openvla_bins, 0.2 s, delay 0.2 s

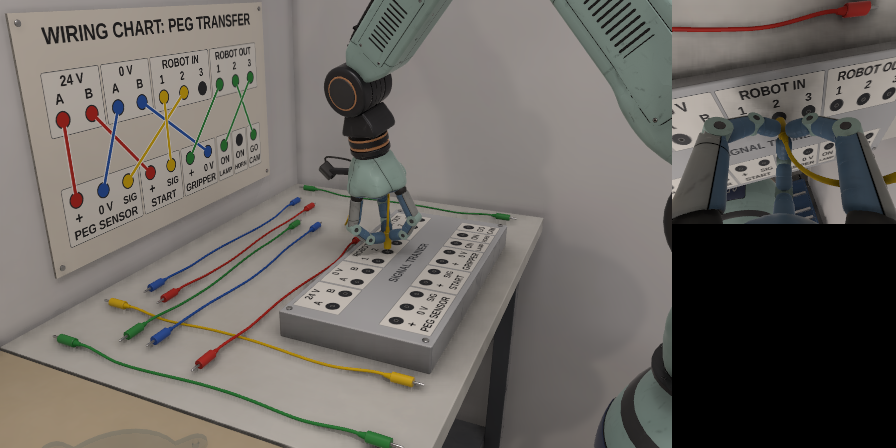R 83 23 984, 21 87 44, 87 -37 32, 8, tips 0 -13 133, 9 5 132, -11 6 132. Base. Camera 436, -1 -93 -36

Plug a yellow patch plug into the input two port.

128 131 129 128 128 128 0 128 128 128 129 129 129 128 128 128 128 128 128
